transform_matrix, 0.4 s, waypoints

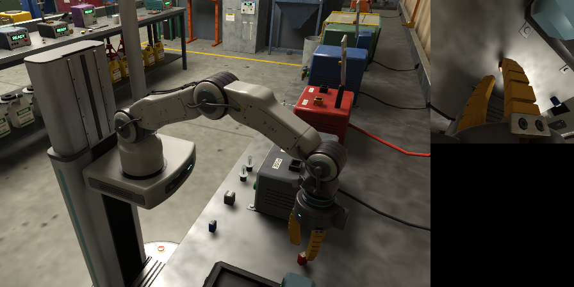R 606 -110 60, 0 0 -100, -61 -79 0, 32. Camera 616 -642 643, -36 77 -52, 91 42 0
matrix: 0.790 -0.613 -0.001 0.606 -0.613 -0.790 0.000 -0.110 0.000 0.001 -1.000 0.060; gripper: 0.032

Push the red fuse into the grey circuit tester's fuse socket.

matrix: 0.752 -0.660 -0.001 0.604 -0.660 -0.752 -0.001 -0.108 0.000 0.001 -1.000 0.032
